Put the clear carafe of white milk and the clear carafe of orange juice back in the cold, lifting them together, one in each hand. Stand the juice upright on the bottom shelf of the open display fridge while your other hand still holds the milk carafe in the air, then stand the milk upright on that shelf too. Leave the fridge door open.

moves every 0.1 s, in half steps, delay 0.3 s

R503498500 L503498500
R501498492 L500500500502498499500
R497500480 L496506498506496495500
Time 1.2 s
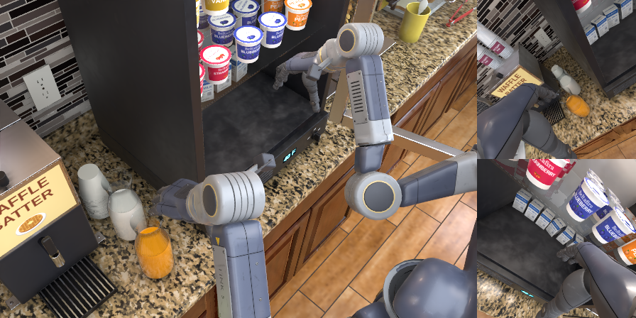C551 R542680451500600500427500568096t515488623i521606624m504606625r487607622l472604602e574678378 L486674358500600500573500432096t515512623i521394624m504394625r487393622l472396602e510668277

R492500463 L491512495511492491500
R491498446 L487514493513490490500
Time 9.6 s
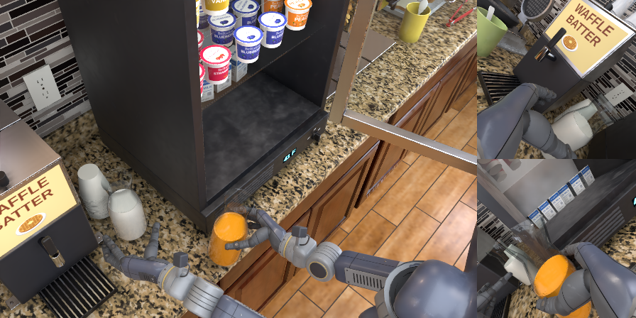C551 R505735392404527494494501600076t522503625i521595625m504594625r487592622l473590609e614694328 L446730385466514593594500535096t515512623i521394624m504394625r487393622l472396602e556739311

Rt490542492
hold
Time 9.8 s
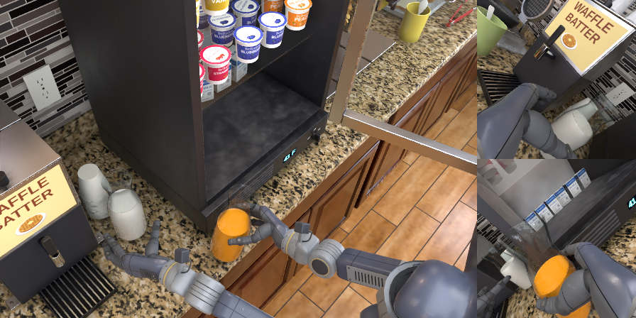C551 R506735394404527495495501600076t520504625i521596625m504595625r488593622l473590609e615695328 L446731386465514593594500535096t515512623i521394624m504394625r487393622l472396602e557739312

L503496500
R504502502502500499500
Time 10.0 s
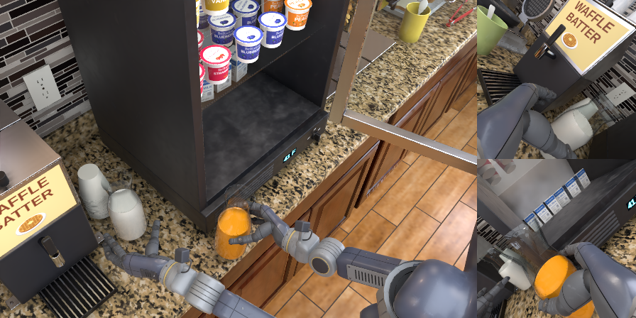C551 R506735394404527495495501600077t517504625i521596625m504595625r488594622l473590609e615695328 L446731386465514593593500536096t515512623i521394624m504394625r487393622l472396602e557739312

Rt497541493m501486499 L500498510
L496502518
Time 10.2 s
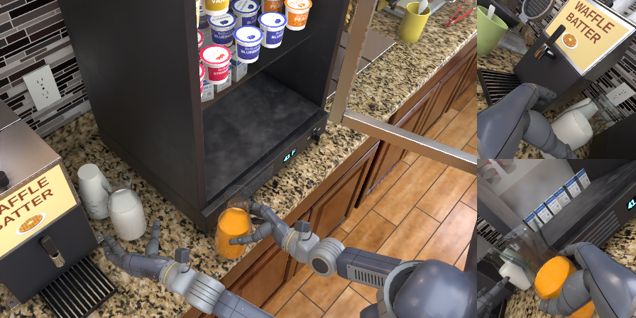C551 R506735394404527495495501600077t514504624i521595626m504595625r488595622l473590609e615695328 L446731385465514593593500536096t515512623i521394624m504394625r487393622l472396602e557739312

L494504528
Rt499541493l499500500 L490506533
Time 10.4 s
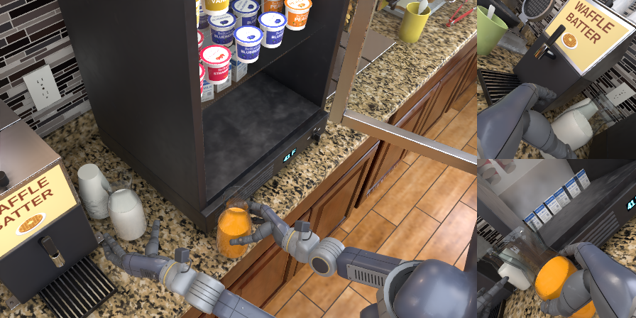C551 R506735394404528495495500600077t513504624i522595626m505596625r488595622l473591609e615694328 L446731386465514593593500536096t515512623i521394624m504394625r487393622l472396602e556739312

L488506537
L488506537
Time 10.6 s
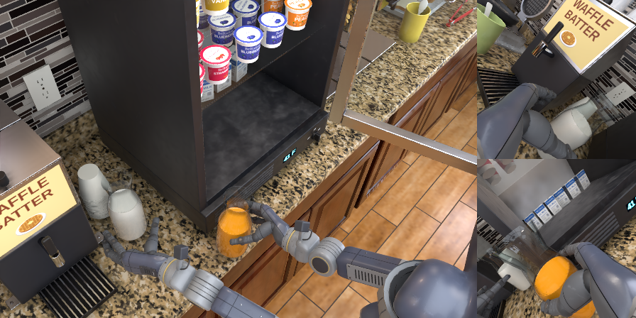C551 R506735394404528496495500600077t513504624i522595626m505596625r488595622l473591609e615694328 L445732389465514593593500536096t515512623i521394624m504394625r487393622l472396602e555739314

L488506540
Rt500541493m500486499 L488508540
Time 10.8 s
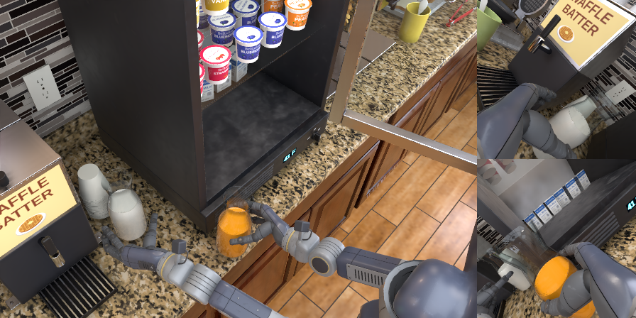C551 R506735394404528496495500600077t514503624i522595626m505595625r488595622l473590609e615694328 L443733393465514593593500535096t515512623i521394624m504394625r487393622l472396602e553738317

L491506537
L493506533t500496501i500504501m500504500r500504500l500503502
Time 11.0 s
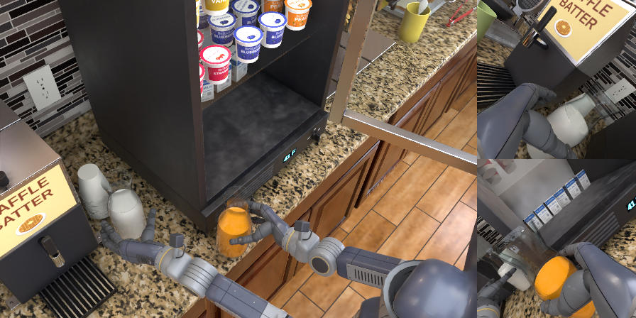C551 R506735394404528496495500600077t514503624i522595626m505595625r488595622l473590609e615694328 L441733397465514593593500535096t515512623i521394624m504394625r487393622l472396602e551737321

L494504528m500505500r500505500
L494504522i500506501m500505500r500505500l500503502
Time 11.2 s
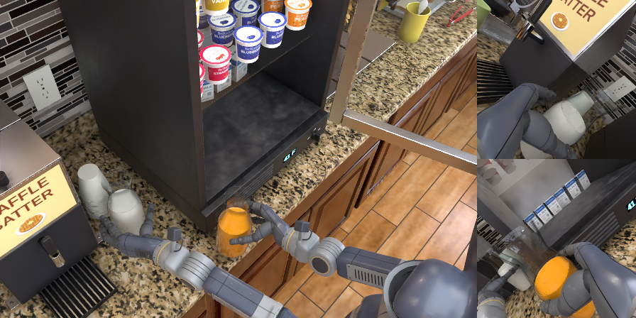C551 R506735394404528496495500600077t514504624i522595626m505595625r488595622l473590609e615694328 L440734402465514593594500535096t515512623i521394624m504394625r487393622l472396602e549736324

Rt501541493 L499502511t500493500i500506500m500505500r500505500l500504502
Lt500494500i500501500m500505500r500505500
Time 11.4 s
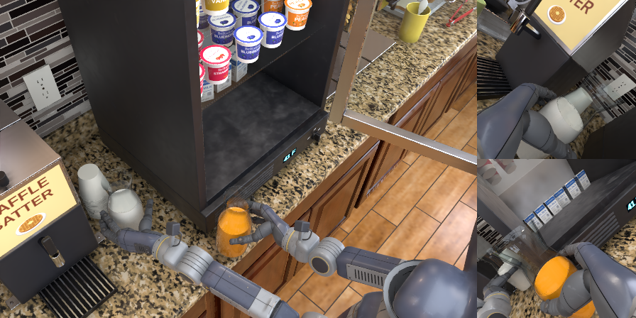C551 R506735394404528496495500600077t514504624i522595626m505595625r488595622l473590609e615694328 L439735405465514593594500535096t515509624i521398625m504397625r488397622l472398604e548735327

Lt500495500m500505500r500505500l500503501
Lt500495500i500498500m500505500r500505500l500501501
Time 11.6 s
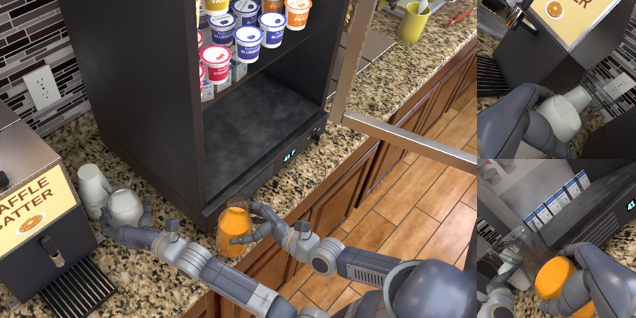C551 R506735394404528496495500600077t514504624i522595626m505595625r488595622l473590609e615694328 L438736406465514593593500536091t515507624i521401625m504400625r488399622l472400605e548735329

Lt500494500m500501500r500505500
Lt500494500m500499500r500500501l501506503
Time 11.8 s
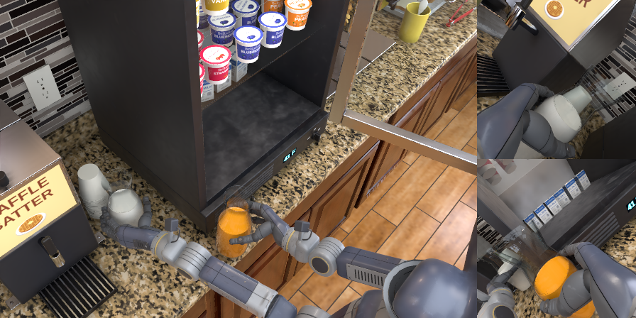C551 R506735394404528496495500600077t515504624i522595626m505596625r488595622l473590609e615694328 L438736406465514593593500536086t515502624i521400625m504402625r488403622l472402606e548735329

Lt500498500i500501500m500501500r500501500l500502501
Rl501501500 Lt500484501i500509502m500505500r500502500l500503501
